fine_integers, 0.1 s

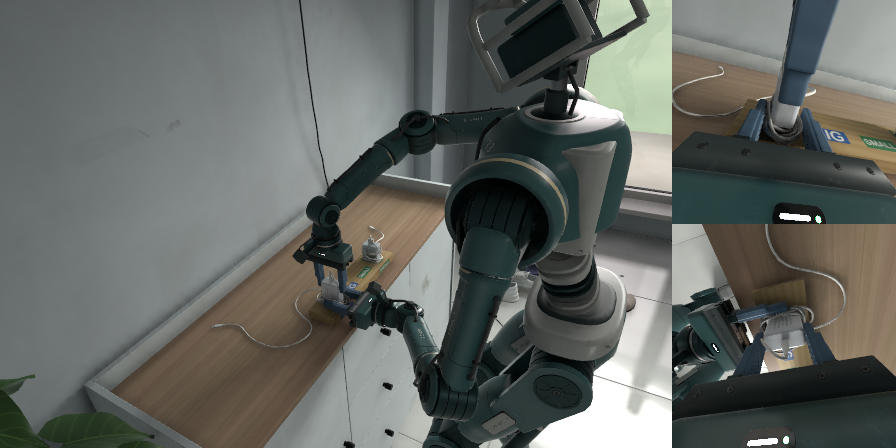R 461 123 85, 1 -3 -100, 100 1 1, 53. L 460 121 39, 100 1 -5, 1 -100 0, 47. Base. Camera -104 895 809, 49 -71 -50, -84 -53 -8
46090,12332,8455,21945,22122,-282,5260,45972,12056,3868,-22766,-53,-21563,4673,0,0,0

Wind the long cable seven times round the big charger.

46104,12323,8361,21950,22130,-273,4379,45433,12015,3865,-22829,-10,-21572,4603,-4,-7,-1
